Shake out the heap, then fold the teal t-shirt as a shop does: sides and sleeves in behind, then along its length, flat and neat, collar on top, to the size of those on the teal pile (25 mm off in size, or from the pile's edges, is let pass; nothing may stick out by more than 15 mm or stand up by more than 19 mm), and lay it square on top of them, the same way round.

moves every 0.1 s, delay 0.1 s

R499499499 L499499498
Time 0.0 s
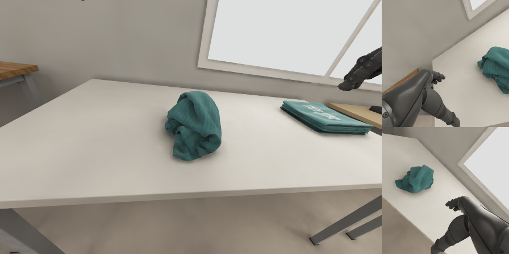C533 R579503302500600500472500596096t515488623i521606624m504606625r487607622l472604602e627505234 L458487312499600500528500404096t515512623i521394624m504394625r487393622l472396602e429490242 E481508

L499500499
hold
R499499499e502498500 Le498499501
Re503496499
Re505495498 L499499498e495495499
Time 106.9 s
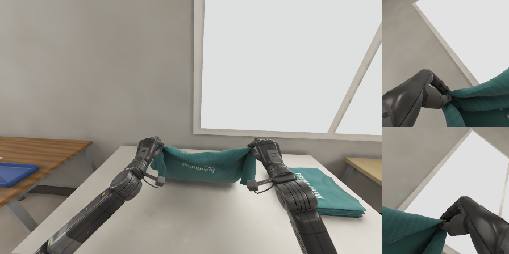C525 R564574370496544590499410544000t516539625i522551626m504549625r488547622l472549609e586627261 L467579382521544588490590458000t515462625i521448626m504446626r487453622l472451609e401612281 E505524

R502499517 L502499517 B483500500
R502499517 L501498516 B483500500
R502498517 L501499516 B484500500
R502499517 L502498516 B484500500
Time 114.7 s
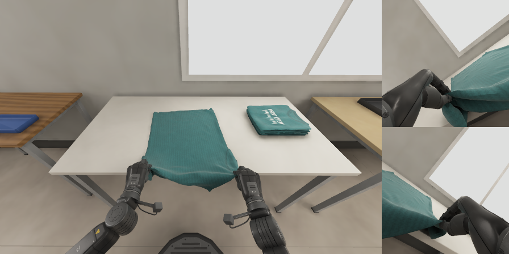C543 R551634324500572570500430572000t516540625i522551626m504549625r488547622l472549609e569623198 L453635333500572570500570428000t515462625i521448626m504446626r487453622l472451609e399619224 E500542

R500530496e485498494 L501528496
R500525498498500500500 L500523498498500500500
R500518499 L500517499
R501509501 L500508500
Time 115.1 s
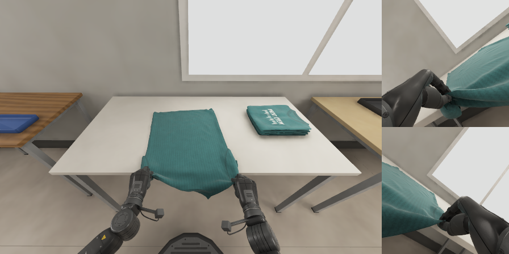C543 R550645322500573568500432573000t516540625i522551626m504549625r488547622l472549609e564622195 L453645331500574568500568426000t515462625i521448626m504446626r487453622l472451609e402620221 E500542

hold
hold
hold
hold
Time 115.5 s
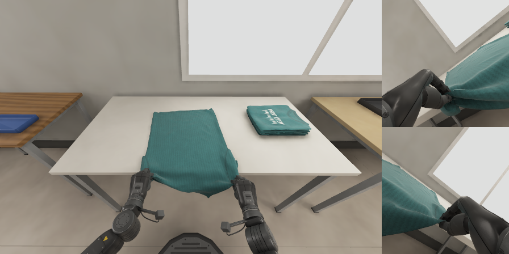C543 R551648322500574567500433574000t516540625i522551626m504549625r488547622l472549609e563622195 L453648331500574567500567426000t515462625i521448626m504446626r487453622l472451609e403620220 E500542

hold
R500500501 L500500502
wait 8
Rt503530485i497482492m501495497r499503500l499503501 Lt504468484i498518492m500508495r500497500l500497501
Rt501509495i499501500m500509500r499513501l498512502 Lt501489494i499501498m500496498r499486502l498487502
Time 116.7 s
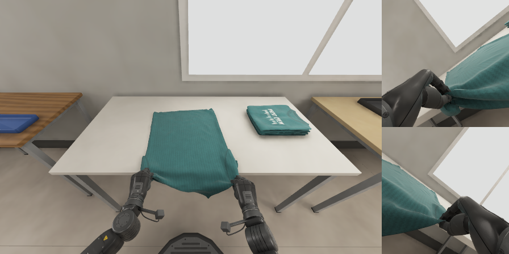C543 R550648322500574567500433574000t516540625i522551626m504549625r488547622l472549609e563622195 L453648331500574567500567426000t515462625i521448626m504446626r487453622l472451609e403620220 E500542

Rt499487499i499517500m500521501r499522500l499523501 Lt500513499i500483500m500482500r499477501l499476501
Rt499479500i500521500m500524502r499524501l500522500 Lt500520500i500480500m500485500r500478500l500480500
Rt500474501i498520499m500518500r501515499l502515498 Lt500524500i500482499m500485500r501485499
Rt500487501i499511499r501508499l502507499 Lt500512500i500490499r501492499l502493499
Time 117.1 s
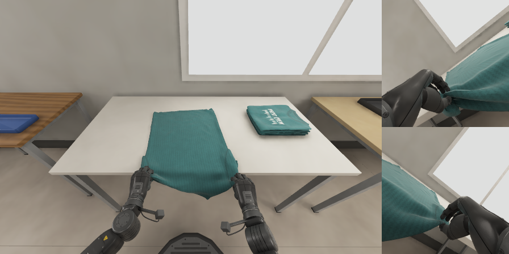C543 R550648322500574567500433574019t515532624i522564626m504567626r486567623l470569611e563622195 L453648331500574567500567426021t515470624i521435626m504432626r486433623l471431610e403620220 E500542

Rm500502499 Lt500503500l501495499
Rt500501500l501502500 Li500499500m500499500
hold
hold
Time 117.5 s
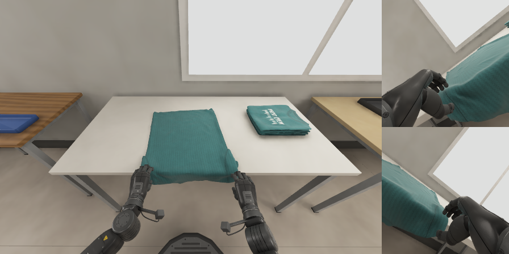C543 R550648322500574567500433574042t515518625i521575625m504575625r487575622l472576610e563622195 L453648331500574567500567426041t515482624i521425625m504425625r487425622l472423609e403620220 E500542

hold
hold
hold
hold
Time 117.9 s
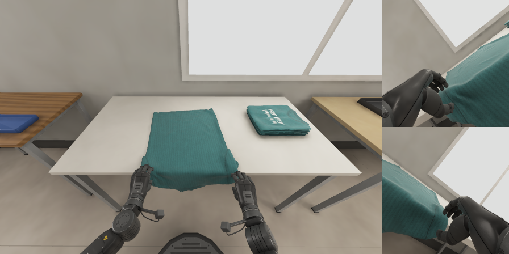C543 R550648322500574567500433574041t515519624i521575625m504574625r487575622l473577610e563622195 L453648331500574567500567426041t515481624i521426625m504426625r487425622l472423609e403620220 E500542

hold
hold
hold
hold
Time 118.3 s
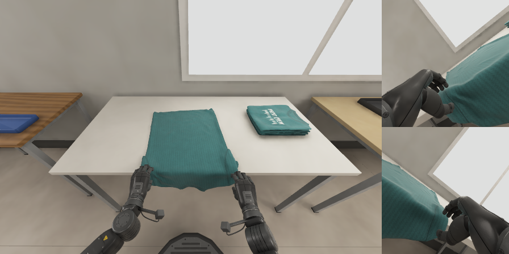C543 R550648322500574567500433574041t515519624i521575625m504574625r487575622l473577610e563622195 L453648331500574567500567426041t515481624i521426625m504426625r487425622l472423609e403620220 E500542

hold
hold
hold
hold
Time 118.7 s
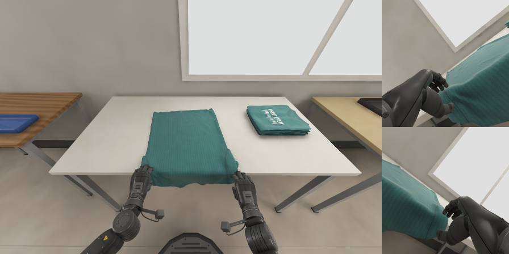C543 R550648322500574567500433574041t515519624i521575625m504574625r487575622l473577610e563622195 L453648331500574567500567426041t515481624i521426625m504426625r487425622l472423609e403620220 E500542

hold
hold
hold
hold
